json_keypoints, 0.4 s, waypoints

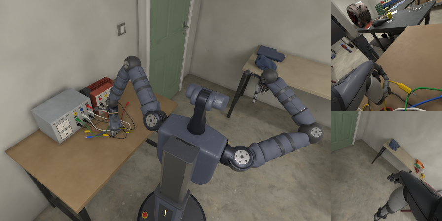R 505 -186 397, 0 0 -100, 100 0 0, 96, tips 15 -12 123, 21 106 124, 4 106 125, -13 107 122, -28 104 102. L 38 530 52, -17 11 -98, 55 83 -1, 0, tips 17 -39 106, 19 -51 108, 7 -45 63, -10 -43 56, -22 -42 51. Base. Camera -583 -149 1107, 66 32 -68, 49 -87 7
{"right": {"points": [505.4, -185.9, 517.0, 447.3, -185.9, 397.0, 563.3, -185.8, 396.9], "thumb": [14.9, -12.1, 123.1], "index": [21.1, 105.7, 124.2], "middle": [3.9, 106.3, 125.3], "ring": [-12.5, 106.7, 121.6], "little": [-28.1, 104.4, 102.2]}, "left": {"points": [59.3, 517.2, 169.3, 44.0, 538.6, 51.8, 32.9, 521.9, 51.9], "thumb": [17.3, -38.8, 106.2], "index": [19.2, -51.3, 108.2], "middle": [6.8, -44.8, 62.6], "ring": [-10.4, -43.1, 55.6], "little": [-22.0, -42.0, 51.1]}, "base": [0.0, 0.0, 0.000]}

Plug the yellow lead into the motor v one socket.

{"right": {"points": [506.0, -185.6, 516.8, 447.9, -185.6, 396.8, 563.9, -185.5, 396.7], "thumb": [14.9, -12.0, 123.1]}, "left": {"points": [60.7, 508.3, 127.8, 45.2, 531.3, 10.6, 33.6, 515.0, 10.7], "thumb": [19.0, -52.5, 97.6], "index": [22.1, -37.5, 97.9], "middle": [6.8, -44.5, 63.2], "ring": [-10.6, -42.7, 55.7], "little": [-21.3, -41.1, 51.7]}}
